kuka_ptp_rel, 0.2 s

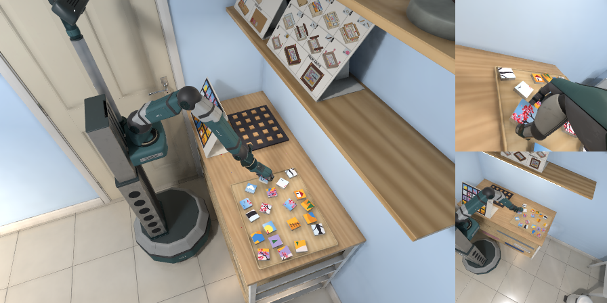R joints 36 51 100 -10 19, 573 -342 54, 16 12 -98, 63 -78 0, 29, tips 15 16 124, 15 77 125, 6 44 70. Torso joints 677. Base. Camera 162 -1058 1227, 19 62 -76, 93 -36 -6

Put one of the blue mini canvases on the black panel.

PTP_REL {A1 -2.68, A2 -2.31, A3 3.65, A4 -1.43, A5 0.16}
GRIP(14.7)
SET_middle({middle_x 0.0, middle_y 0.0, middle_z -1.4})
